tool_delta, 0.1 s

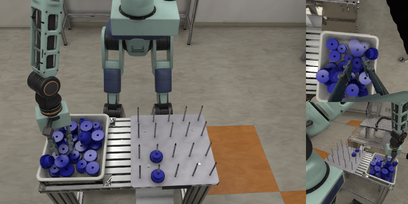R -289 791 447, -1 99 -16, -92 -7 -38, 34. Base. Camera 871, 3 76 64, 100 -4 0

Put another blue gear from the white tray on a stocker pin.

R500500500500500500491 B500500500
